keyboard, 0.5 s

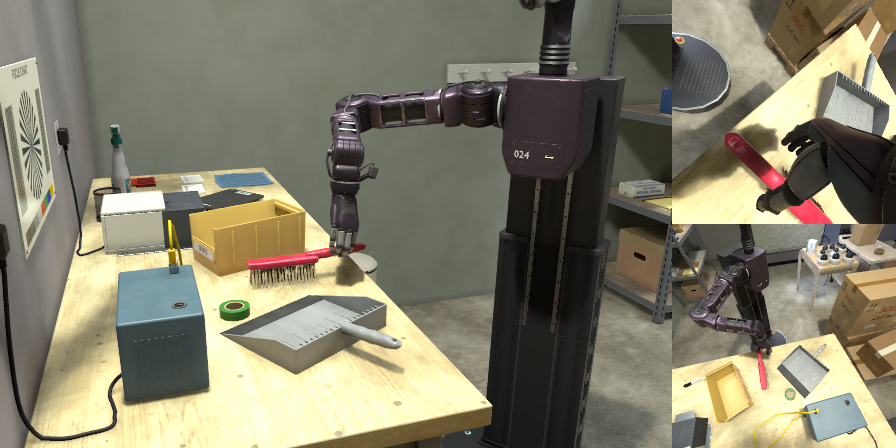R 9 458 1319, -30 83 47, 26 54 -80, 66, tips 13 0 105, 18 79 105, 4 79 106, -10 79 102, -23 80 90. Camera 556, 0 30 95, 100 0 0

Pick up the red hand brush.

> a4 f9 w4 x7 thumb 0 3 0 index 0 -5 0 middle 0 -4 0 ring 1 -5 0 little 1 -3 1
